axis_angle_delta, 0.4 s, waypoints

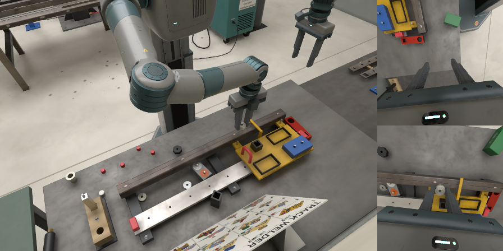R 493 8 131, -1 -1 -100, 10 99 -1, 31. L 424 362 258, 0 0 -100, -100 3 0, 69. Base. Camera 926 -448 835, -58 30 -76, 51 86 -5

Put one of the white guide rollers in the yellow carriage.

right position: 3.5 17.5 -0.1; rotation: 0.06 -0.01 1.00 4.4; gripper: 2.1
left position: 0.0 0.0 0.0
base: 0.0 0.0 0.0
